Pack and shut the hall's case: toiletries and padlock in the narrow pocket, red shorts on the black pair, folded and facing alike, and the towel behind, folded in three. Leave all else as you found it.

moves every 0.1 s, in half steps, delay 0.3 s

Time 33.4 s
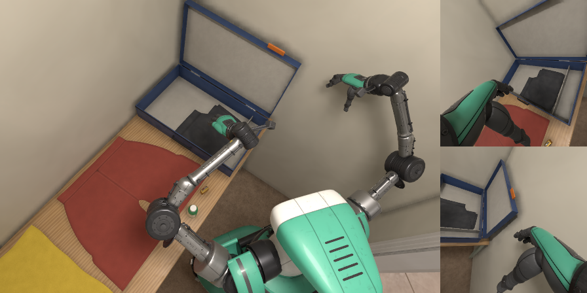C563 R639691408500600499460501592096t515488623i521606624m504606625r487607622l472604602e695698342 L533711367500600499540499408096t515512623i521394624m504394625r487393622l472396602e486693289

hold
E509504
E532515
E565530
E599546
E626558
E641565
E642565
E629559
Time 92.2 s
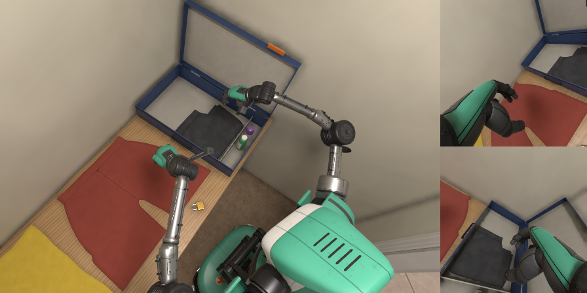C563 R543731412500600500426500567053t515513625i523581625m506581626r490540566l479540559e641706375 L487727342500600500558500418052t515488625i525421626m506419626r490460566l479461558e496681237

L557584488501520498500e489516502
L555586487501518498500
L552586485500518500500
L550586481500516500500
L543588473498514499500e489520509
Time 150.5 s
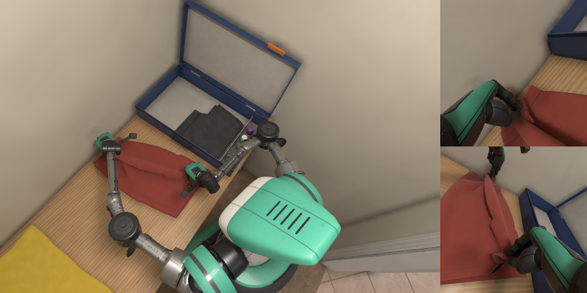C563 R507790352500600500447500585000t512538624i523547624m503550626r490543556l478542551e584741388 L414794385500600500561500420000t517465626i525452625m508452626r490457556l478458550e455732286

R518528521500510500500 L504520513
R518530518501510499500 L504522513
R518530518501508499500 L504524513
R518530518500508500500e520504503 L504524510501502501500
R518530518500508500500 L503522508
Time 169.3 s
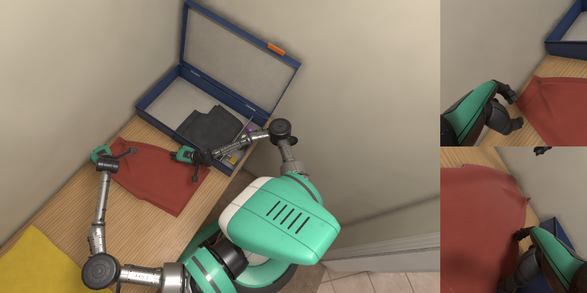C563 R498808380504598520404498529096t515487622i524606624m506606625r490540566l479539560e598738391 L421770359500600500558500419036t515479625i524428626m506428625r490460566l479461560e445721255

R492462500496506501500
R487462499494510500500e487480501
R484462496493510501500e483480500
R484460499493510501500
R487462499493510501500
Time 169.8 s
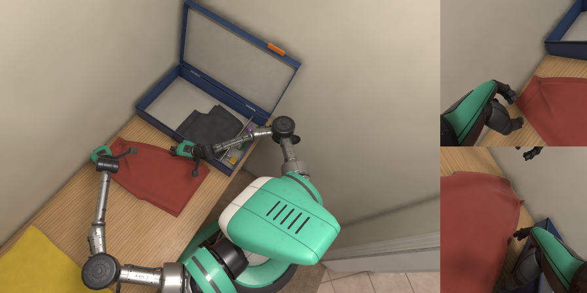C563 R497799382504598519405498531096t515487622i524606624m506606625r490540566l479539560e599735392 L421770359500600500558500419036t515479625i524428626m506428625r490460566l479461560e445721255

R487462499493510501500
R487466499496510501500
R487468499496510501500
R490472499496508501500
R492476500496506501500
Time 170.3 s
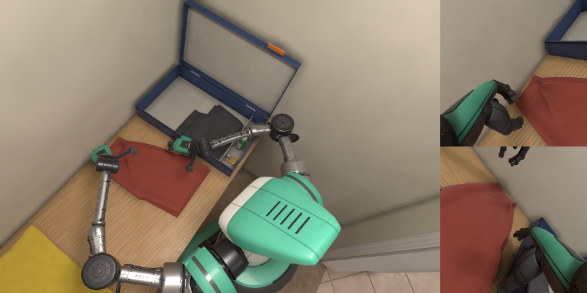C563 R493789382504599512408499540096t515487622i524606624m506606625r490540566l479539560e596731392 L421771359500600500558500419036t515479625i524428626m506428625r490460566l479461560e445721255

R493482499497504500500
R494486500497504500500
R497492500
hold
hold
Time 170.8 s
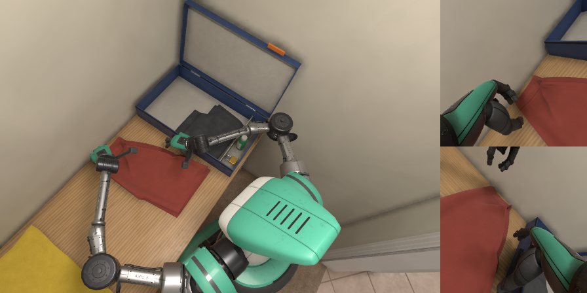C563 R491783381504600508411500546096t515487622i524606624m506606625r490540566l479539560e593729392 L421771359500600500558500419036t515479625i524428626m506428625r490460566l479461560e445721255

hold
hold
hold
hold
hold
hold
R500498500
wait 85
R497506500t500511502i500491502m500496500 L511506494t500504500i500497500m500497500
R490512501499500501500t500516502i500485502m500491500 L523514486t500509500i500491500m500491500
R484518501496498501500t500510501i500485501m500488500 L535524479t500514500i500486500m500486500
R480520503494498503500t500506500i500496500m500488500 L542528477t500514500i500486500m500486500
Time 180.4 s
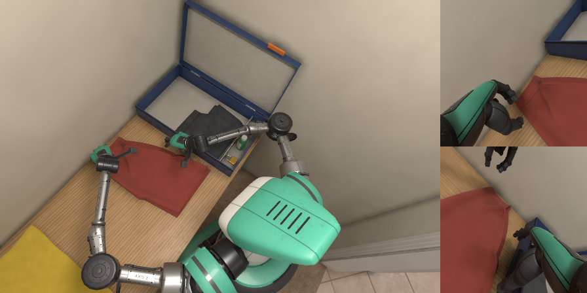C563 R490781381504600508411500546096t515487622i524606624m506606625r490540566l479539560e592728392 L421771359500600500558500419036t515479625i524428626m506428625r490460566l479461560e445721255

R477524503494498503500t500504500i500497500m500495500 L549532473
R479528504496500504500m500495500e484508496 L552534470m500496500
R477528503496500504500t500507501i500496500m500499500l500500499 L555538467
R477528503496498504500t500501500i500499500m500498500l501500500 L556538469499498499500
R480532503496498501500m500499500 L556538469
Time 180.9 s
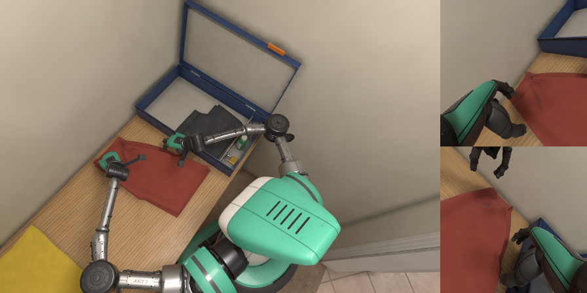C563 R486786382503600504411500546075t515502624i524592626m506592625r490540566l479539560e590731391 L430776354500600500558501419068t515494625i524412626m506412625r490460566l479461560e445723249

R484534501 L554538472
R487534499499500501500 L547544473e501510487
R492536497 L541552476e500508489
R494536497 L535556479
R496536499 L528560483
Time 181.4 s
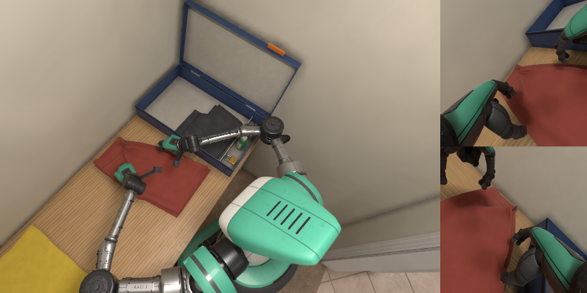C563 R481794382501600501411501545070t515505624i524589626m506590625r490540566l479539560e586735390 L444786347500600500559500419070t515496625i524411626m506411625r490460566l479461560e445727243

R497532500 L520558489
R500528500 L513550493
R501522499 L507540496
R500514500 L503530497
R500506500 L500516500
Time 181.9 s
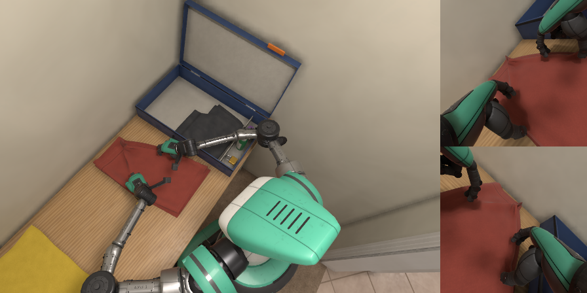C563 R479804382500600500411500545070t515504624i524589626m506590625r490540566l479539560e584739389 L453801342500600500559500419070t515496625i524411626m506411625r490460566l479461560e445731242

R500502500
hold
hold
hold
hold
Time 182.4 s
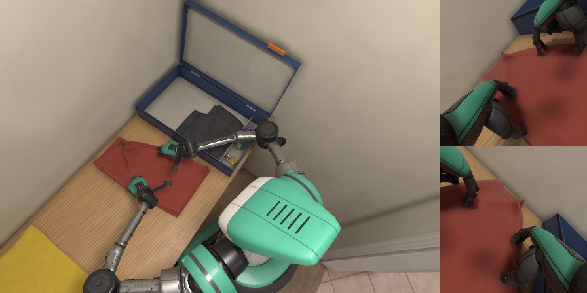C563 R479807382500600500411500545070t515504624i524589626m506590625r490540566l479539560e583741388 L453807341500600500559500419070t515496625i524411626m506411625r490460566l479461560e445733243

L500498500
hold
L500498500
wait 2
R500504500 L500502500
R499508499 L500506500
R500510497 L501510501
R500510497 L501512501
R499510499 L501510501
R499508499 L503508500
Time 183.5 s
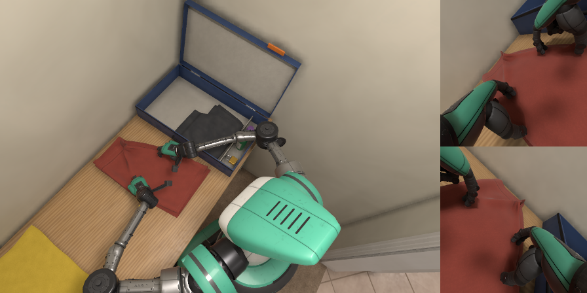C563 R479808382500600500411500545070t515504624i524589626m506590625r490540566l479539560e583742388 L453808341500600500559500419070t515496625i524411626m506411625r490460566l479461560e445734243

hold
hold
hold
L500502500
R500502500
hold
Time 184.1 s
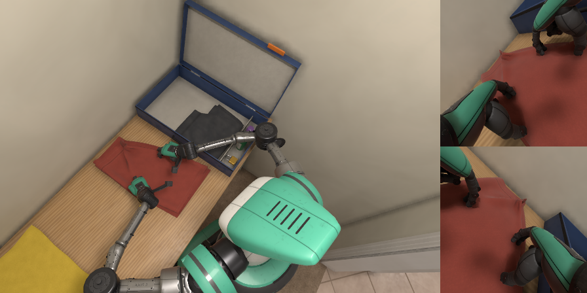C563 R479810381500600500411500545070t515504624i524589626m506590625r490540566l479539560e583743388 L453810342500600500559500420070t515496625i524411626m506410625r490460566l479461560e445734244

R500504500
hold
Lt500500499i500500499
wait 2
Rt500503500i500499499m500497500 Lt500496500i500504500m500503500
Rt500505500i500497500m500495500 Lt500492501i500507501m500505500
Rt500505500i500496500 Li500507501
Rt500506500i500494500m500495500 Li500506500m500505500
Rm500495500 L500502500t500496500i500505500m500505500
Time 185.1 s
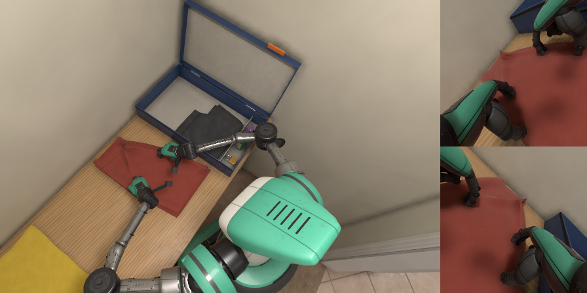C563 R479810381500600500411500545070t515504624i524589626m506589625r490540566l479539560e583743387 L453810342500600500559500420070t515495624i524411625m506411625r490460566l479461560e445735244

Rt500505500i500495500m500495500 Li500505500m500505500
Rt500505500i500495500m500495500 Lt500496500i500505500m500505500
Rt500505500i500495500m500495500 Lt500496500i500505500m500505500
Rt500505500i500495500m500495500 Lt500496500i500505500m500505500
Rt500505500i500495500m500495500 Lt500496500i500505500m500505500
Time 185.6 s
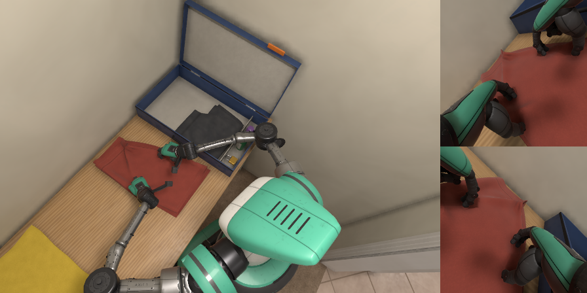C563 R479810381500600500411500545059t515509624i524583625m506583625r490540566l479539560e583743387 L454810342500600500559500419056t515489625i524419625m506417625r490460566l479461560e445735244

Ri500495500m500495500 Lt500496500i500505500m500505500
Rt500505500i500495500m500495500 Lt500495500i500505500m500505500
Ri500495500m500495500 Lt500495500i500505500m500505500
Rt500505500i500495500m500495500 Lt500495500i500506500m500505500
Rt500505500i500495500m500494500 Lt500495500i500506500m500505500
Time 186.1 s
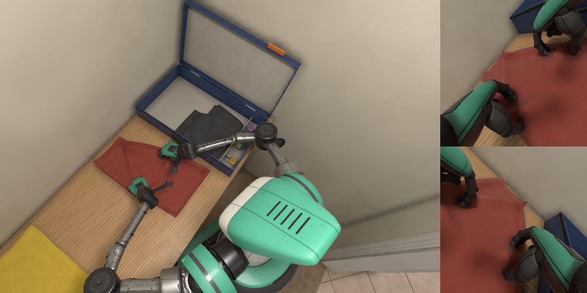C563 R479810381500600500411500545048t515513624i524576625m506577625r490540566l479539560e583743387 L454810342500600500559500419048t515487625i524426625m506422625r490460566l479461560e445735244

Rt501505500i500495500m500494500 Lt500494500i500506500m500505500
Rt501505500i500495500m500494500 Lt500494500i500507500m500506500
Rt500506500i500494500m500494500 Lt500494500i500507500m500506500
Ri500494500m500494500 Lt500493499i500508499m500506499
Rt500506500i500494500m500494500 Lt500493499i499509499m500506499
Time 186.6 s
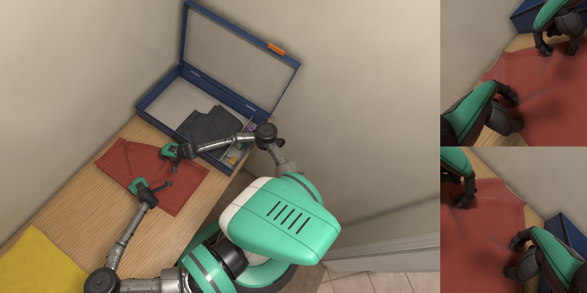C563 R479810381500600500411500545037t515517624i524569626m506570626r490540566l479539560e583743387 L454809342500600500559500419037t515482625i524432626m506428626r490460566l479461560e445735244

Rt500506500i499494500m500494500 Lt500493499i499508499m500506500
Rt500507500i499493500m500493500 Li499507499
Rt500507499i499493499m500493499 Lt500495500i500508499m500505500
Rt500508499i500493499m500493499 Lt500495500m500505500
Rt500507499i500493499m500493499 Lt500495500i499507499m500505500
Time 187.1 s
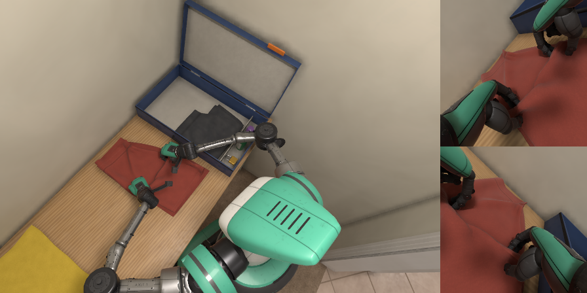C563 R479810381500600500411500545024t515522625i524561626m506562626r490540566l479539560e583743387 L454809342500600500559500419022t515475624i524440626m506437625r490460566l479461560e445735244

Rt500506500m500494500 Lt500493500i499508499m500505500
Rt500506500i500495500m500494500 Lt499493500m500506500
Rt500506500i500495499m500493499 Lt499492500i499508498m500506500
Rt501508500i499494499 Lt499496499m500506499
Rt501508498i499496499m499495497 Lm500507499
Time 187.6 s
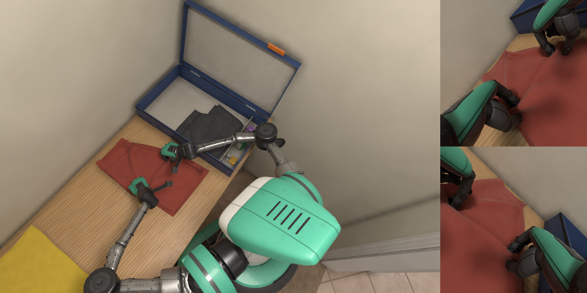C563 R479810381500600500411500545009t515529625i524553626m506554626r490540566l479539560e583743387 L454809342500600500559500419012t516472625i525446627m506443626r490460566l479461560e445734244

Rt502519494i497491497m499490495r500501498l500500498 Lt500489497i498505498m499504498
Rt503529489i495487494m498485492r500500497 Lt501478494i496509497m499508496r500499498l500500498
Rt504531488i495486494m498484492l500500497 Lt502469490i495513495m498511493r500500497
Rr500500497 Lt503469488i495514494m499513492l501500497
Ri498485493r500500497l501500497 Lt503470488r500500497
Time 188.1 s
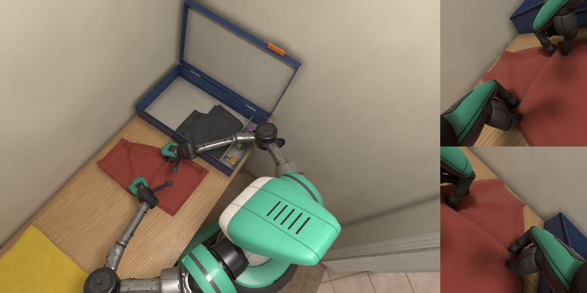C563 R479810381500600500411500545004t514531625i524550626m507550626r490540565l479539559e583743387 L454809342500600500559500419006t515471625i525450626m507449626r490460566l479461560e445734244

R503506503 Li496515494r500500497l501499498
Rr500500497l500501498 Lr500500497l501499498
Rt503531488i495487494l500500498 Lm503510494r500500497l500500498
Rr499500497l500500498 Ll500500498
R501508501r499501498l500501498 Lr500499497l500500498
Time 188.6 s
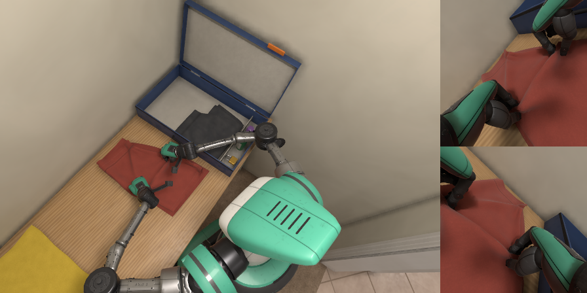C563 R479810381500600500411500545001t515532625i524548625m506548626r491540561l479539555e583743387 L454809342500600500559500419002t514467625i521450626m502451624r490460562l479460556e445735244

Rl500501498e500496500 Ll500499498
Rr500501499 Ll500499498
Rr500501499l500501499 Lr499499498
Ri497485493r500501499 Ll500499499
Lr500499499l500499499
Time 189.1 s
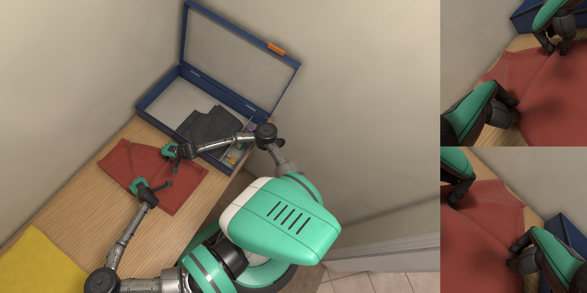C563 R479810381500600500410500545001t514532625i522549625m506548626r490541557l479541552e583742387 L454809342500600500559500419002t514467625i520449626m502451625r490459558l479460553e445734244

Rr500502499 Lr500498499
R501510501i494487494
L497506497
hold
hold
hold
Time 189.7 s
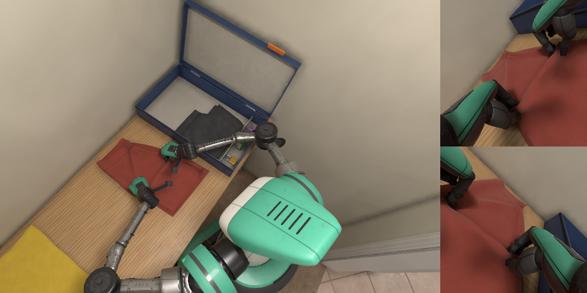C563 R479810381500600500411500545001t516532625i527547625m506548626r490543556l478542551e582742387 L454809342500600500559500419002t514467625i520449626m502451625r490457556l478458551e445734244

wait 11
R501502501 L496498499
R501494501 L496490499
R501482501 L497480500
R501472501 L499472499
R503466500 L500466497
R503464500 L500464497e499482496
R500462500 L500464500e499480496
